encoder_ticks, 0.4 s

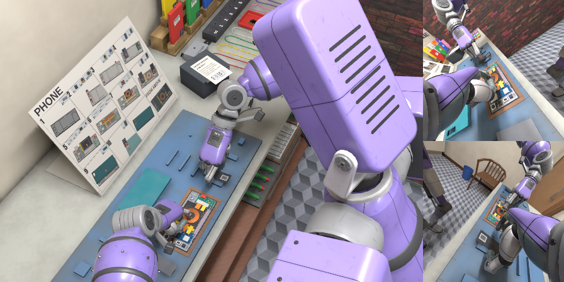R joints 93 61 -93 107 106 -49 -58, 410 -159 40, 0 0 -100, -1 100 0, 34, tips 15 13 110, 15 81 110, 6 44 74, -10 40 66. L joints 91 44 -89 105 90 -49 -37, 425 54 32, 0 3 -100, -1 100 3, 0, tips 33 -78 94, 29 -109 122, 5 -40 64, -10 -38 59. Torso joints 444. Base. Camera 86 478 1057, 30 -55 -78, -88 -47 0
3112,2743,995,3270,3251,1495,1390,34,15,13,110,15,81,110,6,44,74,-10,40,66,3083,2552,1034,3241,3074,1490,1630,0,33,-78,94,29,-109,122,5,-40,64,-10,-38,59,444,0,0,2048

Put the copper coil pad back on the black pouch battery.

3109,2740,995,3266,3250,1497,1388,33,15,14,108,15,79,109,6,44,74,-10,40,66,3086,2553,1033,3241,3072,1484,1632,0,33,-78,94,29,-105,123,5,-40,63,-10,-38,59,444,0,0,2048
